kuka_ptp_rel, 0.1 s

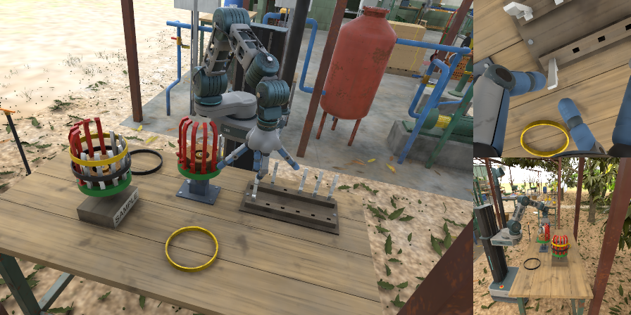R joints 38 -86 23 99 0 58 22, 456 193 163, 0 0 -100, 90 43 0, 28, tips 0 -23 158, 124 0 139, 0 24 157, -124 0 138. Torso joints 565. Base. Camera 1211 314 714, -80 -21 -56, -32 94 10

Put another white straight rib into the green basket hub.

PTP_REL {A1 2.72, A2 -2.88, A3 2.18, A4 -1.57, A5 0.01, A6 -0.66, A7 0.15}
GRIP(19.6)
SET_thumb({thumb_x 0.0, thumb_y 1.2, thumb_z 0.1})
